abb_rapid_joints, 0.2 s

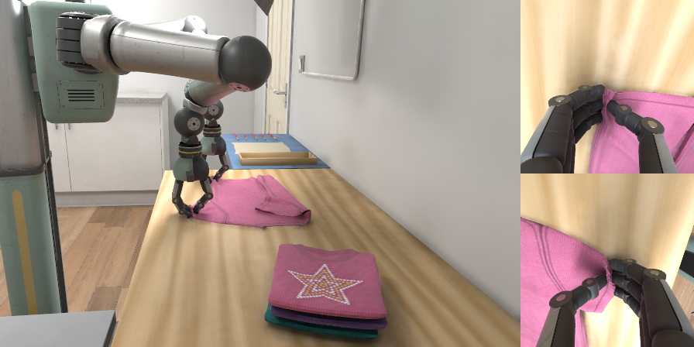R joints 86 42 -111 141 -77 -22 15, 296 -181 16, 2 0 -100, -99 14 -2, 2, tips 0 -9 141, 23 12 144, 0 12 145, -23 11 145. L joints 106 17 -129 117 -52 -2 -3, 418 89 16, 1 0 -100, 99 -13 1, 3, tips 0 8 141, 23 -12 145, 0 -12 145, -23 -11 145. Torso joints 711. Base. Camera 104 -1183 398, 34 90 -27, 94 -35 3
T_ROB_R: MoveAbsJ [85.6,42.4,-111.5,141.2,-76.8,-22.1,15.3], vmax, fine, tool0;
T_ROB_R: g_MoveTo 2.5;
T_ROB_R: Set_thumb [0.0,-8.5,140.7];
T_ROB_R: Set_index [23.0,11.7,144.5];
T_ROB_R: Set_middle [0.0,11.7,144.6];
T_ROB_R: Set_ring [-23.0,11.5,144.6];
T_ROB_L: MoveAbsJ [105.7,16.8,-129.5,116.7,-52.5,-1.7,-3.4], vmax, fine, tool0;
T_ROB_L: g_MoveTo 2.8;
T_ROB_L: Set_thumb [0.0,8.1,141.2];
T_ROB_L: Set_index [23.0,-11.9,144.8];
T_ROB_L: Set_middle [0.0,-12.5,144.9];
T_ROB_L: Set_ring [-23.0,-11.4,144.8];
Set_torso [711.4];
Set_base [0.0,0.0,0.0];

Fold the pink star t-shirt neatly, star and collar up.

T_ROB_R: MoveAbsJ [85.4,42.7,-111.6,140.5,-76.6,-22.3,14.3], vmax, fine, tool0;
T_ROB_R: g_MoveTo 0.0;
T_ROB_R: Set_thumb [0.0,-5.5,140.7];
T_ROB_R: Set_index [23.0,10.3,144.5];
T_ROB_R: Set_middle [0.0,10.0,144.6];
T_ROB_R: Set_ring [-23.0,10.1,144.7];
T_ROB_L: MoveAbsJ [105.5,16.7,-129.6,116.1,-52.5,-1.7,-3.7], vmax, fine, tool0;
T_ROB_L: g_MoveTo 0.0;
T_ROB_L: Set_thumb [0.0,5.2,140.5];
T_ROB_L: Set_index [23.0,-8.9,144.8];
T_ROB_L: Set_middle [0.0,-9.1,144.0];
T_ROB_L: Set_ring [-23.0,-9.1,143.9];
Set_base [0.0,0.1,0.0];
